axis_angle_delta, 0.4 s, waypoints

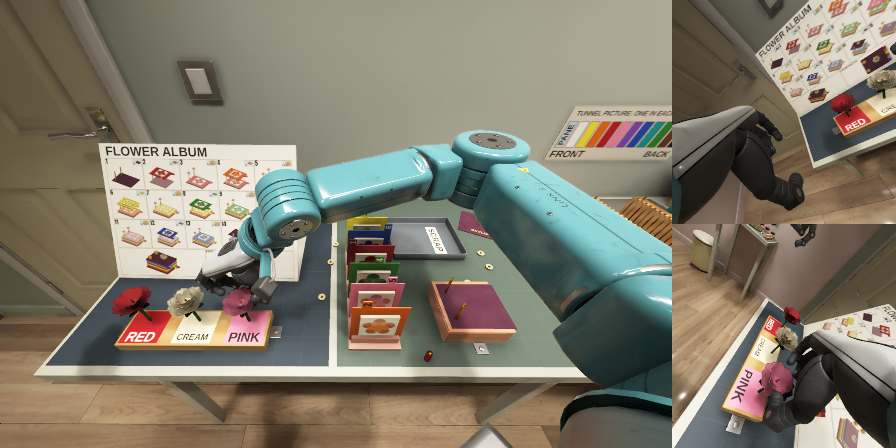R 477 -4 93, -4 3 -100, 65 76 0, 30, tips 16 15 107, 16 78 108, 6 44 74. L 506 321 202, 0 0 -100, -97 23 0, 38, tips 15 -11 114, 15 -83 115, 6 -43 74. Base. Head -28 40. Camera 192 -40 459, 68 -36 -64, -47 -88 0

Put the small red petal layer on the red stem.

right position: 0.0 0.0 1.1; gripper: 3.0; thumb: 0.0 0.0 0.0; index: 0.0 0.0 0.0; middle: 0.0 0.0 0.0
left position: 0.0 0.0 0.0; gripper: 3.8; thumb: 0.0 0.0 0.0; index: 0.0 0.0 0.0; middle: 0.0 0.0 -0.1
base: 0.0 0.0 0.0
